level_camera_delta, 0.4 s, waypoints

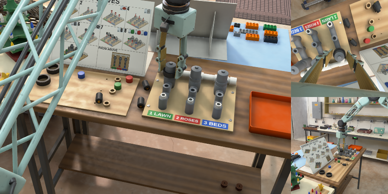R 113 768 1111, 0 100 0, -78 0 63, 64. Base. Camera 1662, 2 63 77, 100 -3 0

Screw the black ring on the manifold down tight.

R500500500500492500485 B500500500
